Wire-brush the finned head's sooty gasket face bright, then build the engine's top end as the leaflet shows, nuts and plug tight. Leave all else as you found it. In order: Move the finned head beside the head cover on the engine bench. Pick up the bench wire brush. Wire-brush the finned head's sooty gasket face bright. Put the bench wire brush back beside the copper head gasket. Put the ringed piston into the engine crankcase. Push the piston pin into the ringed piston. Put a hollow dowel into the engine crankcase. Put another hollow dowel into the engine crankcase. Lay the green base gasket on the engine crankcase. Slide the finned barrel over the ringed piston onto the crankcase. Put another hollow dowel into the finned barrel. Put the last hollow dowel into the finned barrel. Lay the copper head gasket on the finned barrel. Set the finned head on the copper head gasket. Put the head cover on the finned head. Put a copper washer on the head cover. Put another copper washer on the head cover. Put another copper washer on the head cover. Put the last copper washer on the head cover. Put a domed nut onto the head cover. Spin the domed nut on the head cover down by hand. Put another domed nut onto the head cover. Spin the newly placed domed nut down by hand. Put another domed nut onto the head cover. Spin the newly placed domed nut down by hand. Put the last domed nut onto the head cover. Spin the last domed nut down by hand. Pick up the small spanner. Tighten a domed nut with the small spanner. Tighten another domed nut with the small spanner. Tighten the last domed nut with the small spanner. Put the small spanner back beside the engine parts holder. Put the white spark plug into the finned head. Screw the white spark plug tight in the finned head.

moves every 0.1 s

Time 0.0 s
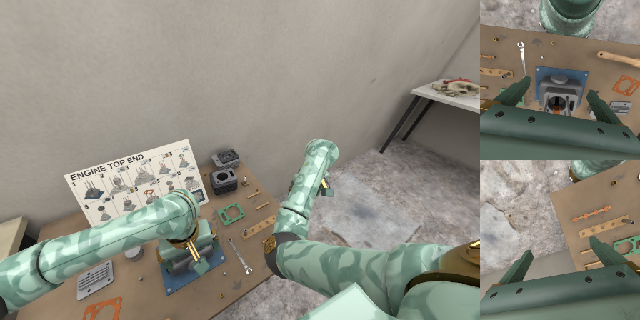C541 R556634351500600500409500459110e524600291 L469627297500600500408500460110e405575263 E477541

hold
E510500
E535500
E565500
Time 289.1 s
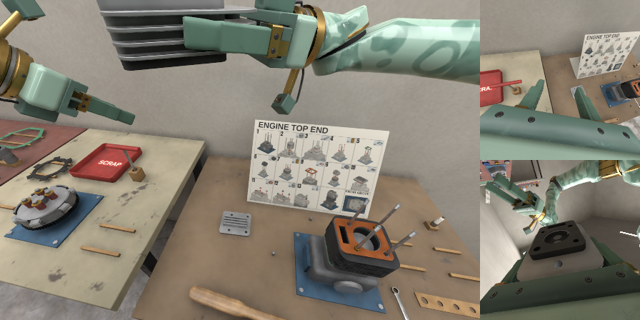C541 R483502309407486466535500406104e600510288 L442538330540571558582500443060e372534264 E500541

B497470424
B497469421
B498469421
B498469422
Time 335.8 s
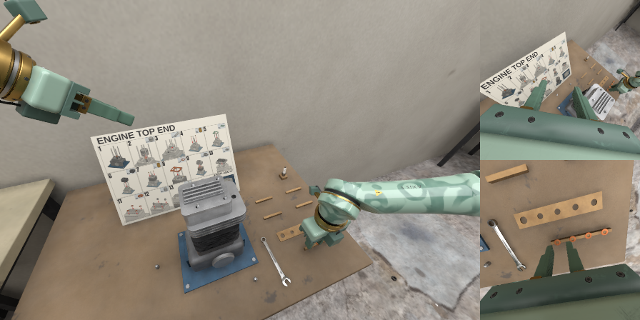C541 R553631308500600499594500535025e613544285 L442539330539571558583500444051e370538263 E500541

R500501499
R499501499
hold
hold
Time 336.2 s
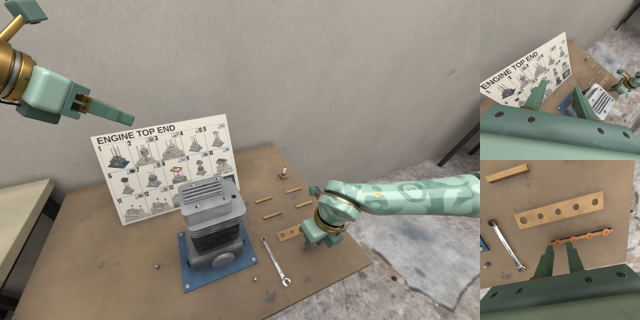C541 R552631308500600500594500535025e613545285 L442539330539571558583500444051e370538263 E500541

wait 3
R500501500
R499503499500499500500
R499504498
R499504498
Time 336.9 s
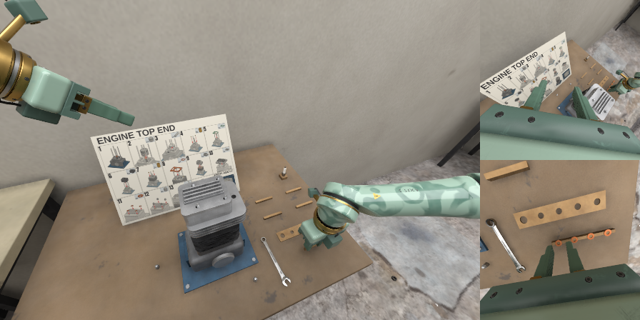C541 R552633307500600500594500535025e613545285 L442539330539571558583500444051e370538263 E500541

R499504498
R499504499
R500505499
R500505500
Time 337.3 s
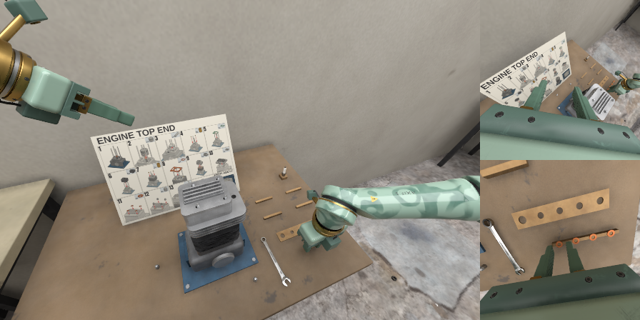C541 R552635307500600500594500535025e612546285 L442539330539571558583500444051e370538263 E500541

R500504500
R500503500
R500502499
R500502499
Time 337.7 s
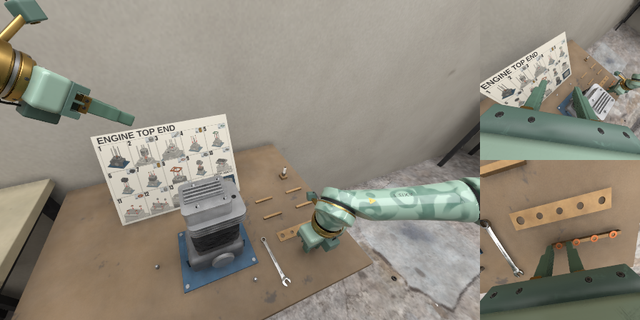C541 R552636307500600500594500535025e612547285 L442539330539571558583500444051e370538263 E500541

R500502500
R500503500
R500503500
R500500500
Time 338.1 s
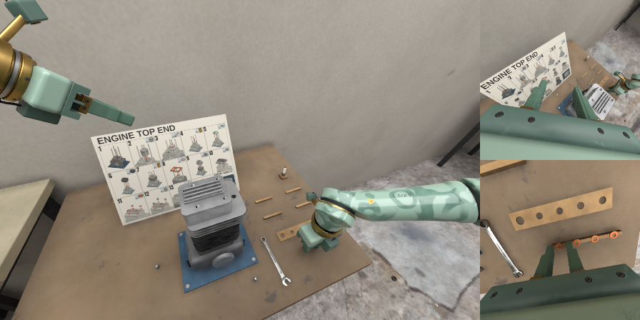C541 R552637307500600500594500535025e612548286 L442539330539571558583500444051e370538263 E500541

hold
hold
hold
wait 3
R500500500501500501475
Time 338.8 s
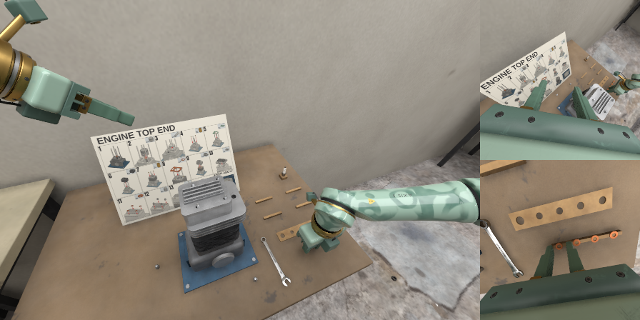C541 R552637307500600500594500535025e612548285 L442539330539571558583500444051e370538263 E500541

hold
R500500499500500500500
hold
hold
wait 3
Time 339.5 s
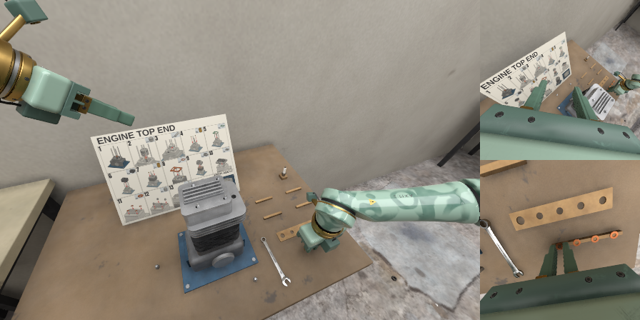C541 R552637307500600500594500535013e612548285 L442539330539571558583500444051e370538263 E500541

R500493500
R499484499
R494474499
R487467498
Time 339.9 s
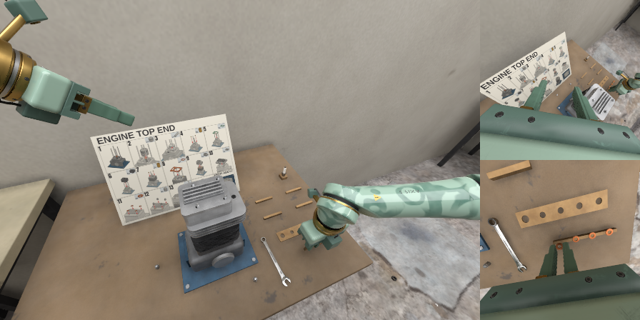C541 R551631307500600500593500536013e613545285 L442539330539571558583500444051e370538263 E500541

R475459497
R464453496
R459451495
R459450495
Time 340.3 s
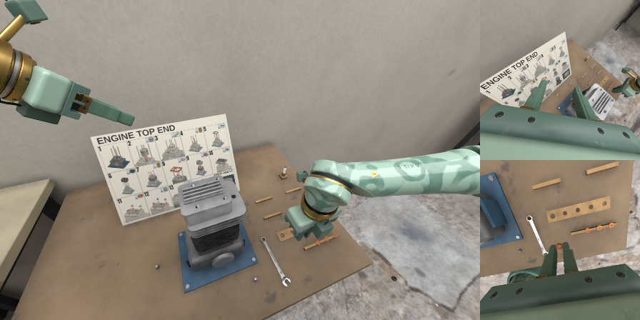C541 R538612306500600500593500536013e606536291 L442539330539571558583500444051e370538263 E500541

R461450495
R462449495e468471515
R463448495e467469512
R463447495e468469509
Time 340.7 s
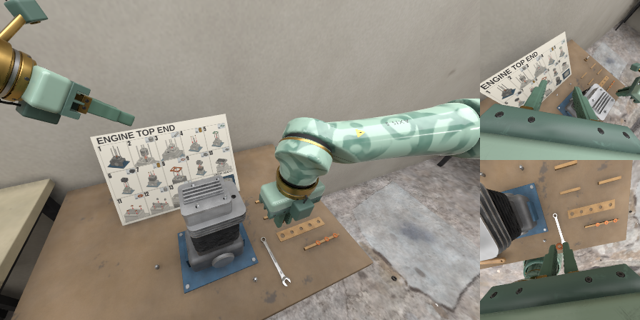C541 R522590304500600500593500536013e593524298 L442539330539571558583500444051e370538263 E500541

R463449495e465471507
R461451495e464472505
R456455495
R452461495
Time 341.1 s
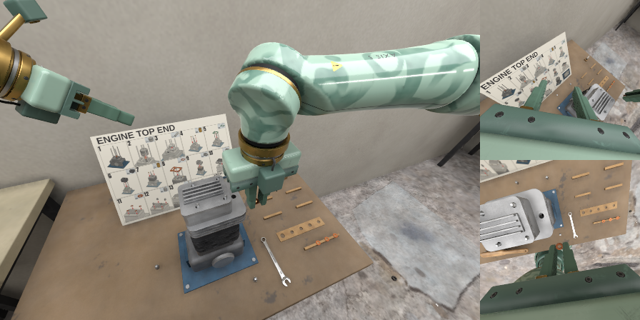C541 R505570302500600500593500536013e577512300 L442539330539571558583500444051e370538263 E500541

R453475495
R456487496
R464499497
R472504498
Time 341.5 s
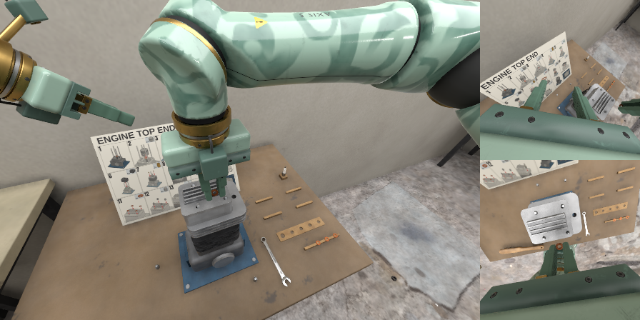C541 R486563300501600500593499536013e558508300 L442539330539571558583500444051e370538263 E500541

R480507499
R487506499
R492505499
R496503500
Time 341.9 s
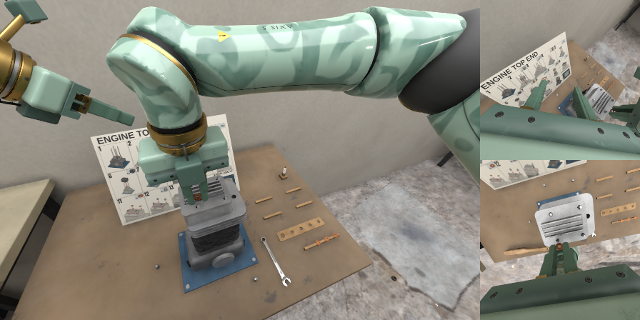C541 R480565300500600500593500536013e552509300 L442539330539571558583500444051e370538263 E500541

R498502500
hold
hold
R500499499
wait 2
R500500500
hold
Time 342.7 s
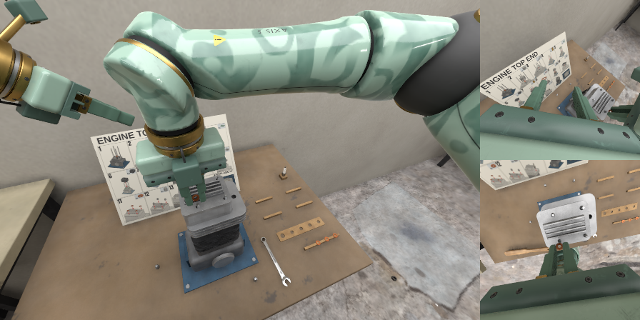C541 R479566300500600500593500536013e551509300 L442539330539571558583500444051e370538263 E500541

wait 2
R500500499
R501502499
R501504499
R501504500
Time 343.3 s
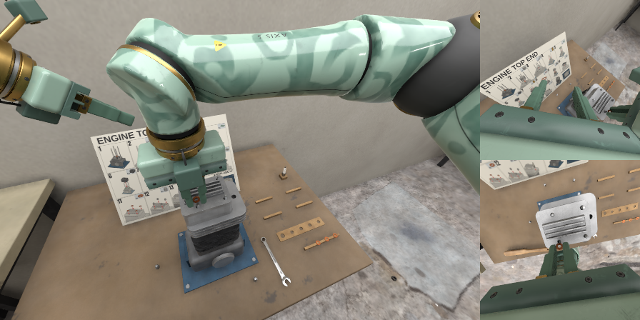C541 R479567300500600500593500536013e552510301 L442539330539571558583500444051e370538263 E500541

R500504500
R500504500
R500504499
R500504499
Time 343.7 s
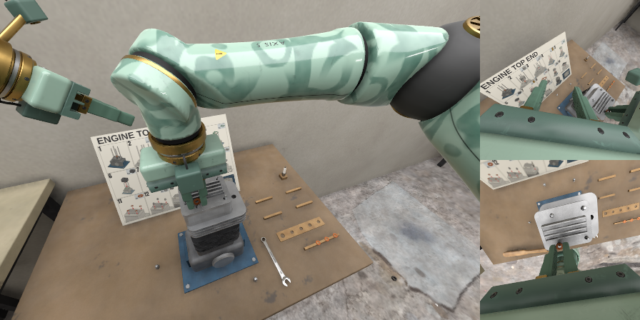C541 R479569300500600500593500536013e551511301 L442539330539571558583500444051e370538263 E500541

R500503499
R500503499
R501503500
R501503500
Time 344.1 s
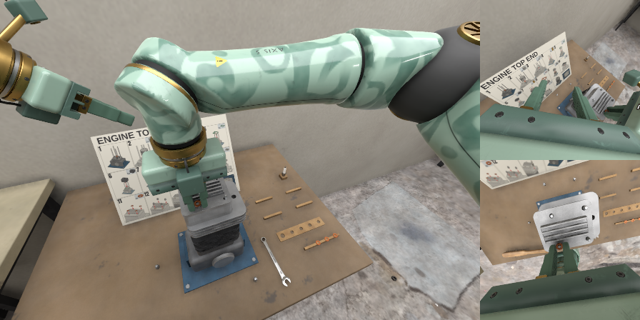C541 R479570300500600500593500536013e552512301 L442539330539571558583500444051e370538263 E500541

R500503500
R500503499
R500503499
R500503499
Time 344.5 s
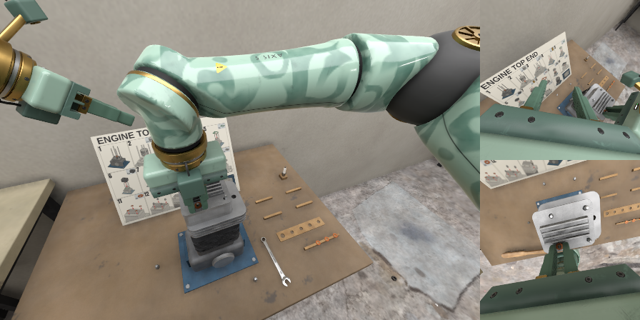C541 R479572300500600500593500536013e552513302 L442539330539571558583500444051e370538263 E500541

R500503500
R500504500
R500500499
hold
R500500500
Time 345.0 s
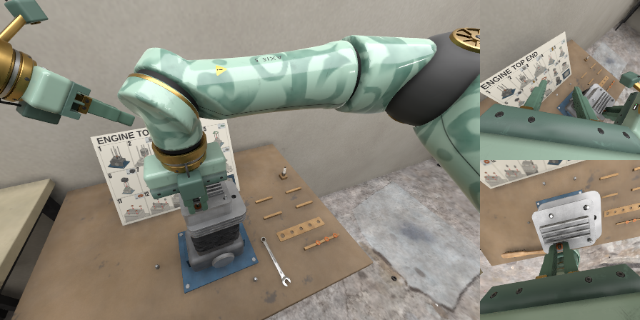C541 R479572300500600500593500536013e551513302 L442539330539571558583500444051e370538263 E500541

hold
hold
hold
R501499500500500500510 L500486499
R501498500 L500472499
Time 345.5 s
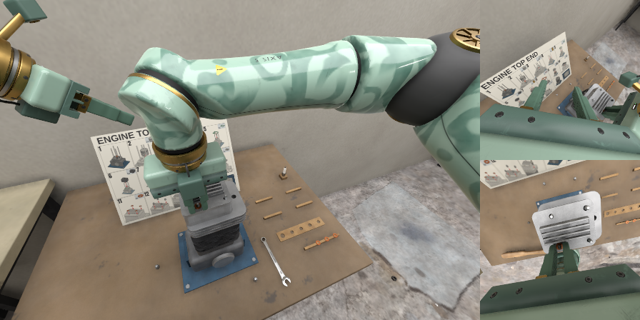C541 R479572300500600500593500536013e552513302 L442539330539571558583500444051e370538264 E500541

L501467500
R500497499 L501470500
R500491499 L501479500
R503483499 L500488499
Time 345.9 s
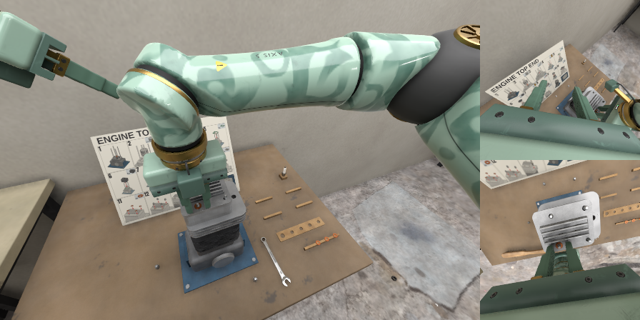C541 R479571300500600500593500536023e552512301 L442526330539571558583500444051e373532268 E500541

R517479501499500501500 L500495499
R533480503499500503500
R549493505499500505500
R557509506498500506503
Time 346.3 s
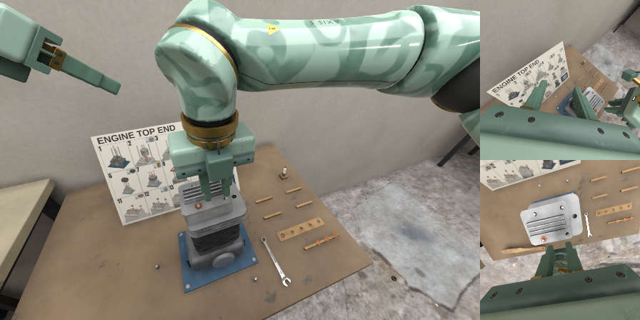C541 R492564301496600499593504536023e566510301 L442524330539571558583500444051e373531269 E500541

R558523505498500505500
R555532504498500504500
R551539503498500503500 L500499499
R548544504499500502500
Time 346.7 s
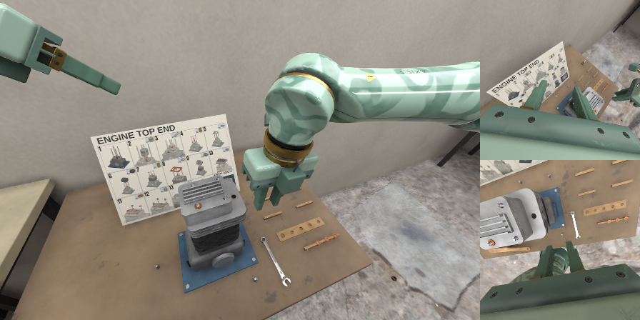C541 R515577303488599496593512535026e593521297 L442524330539571558583500444051e373531268 E500541

R545547504
R542548504
R541549505500500498500
R541550506500500497500
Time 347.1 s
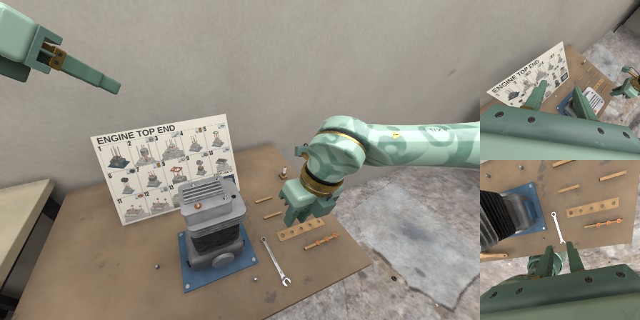C541 R530594305487599496593513535026e609532289 L442524330539571558583500444051e373531269 E500541

R541551506501500496500
R540550506502500495500
R535544506502500495500
R530537506502500495500
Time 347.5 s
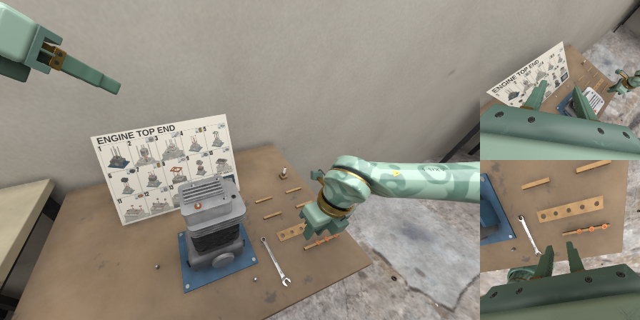C541 R547616308493600497593507536026e616541282 L442524330539571558583500444051e373531269 E500541

R523529505502500496500
R518523504502500497500
R513517503501500497500
R509511502
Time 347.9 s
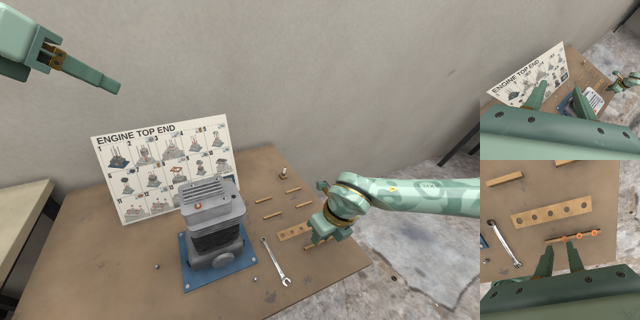C541 R557629310499600499593502536026e618545280 L442524330539571558583500444051e373531269 E500541

R506507501
R504504500501501499500
R502502500
hold
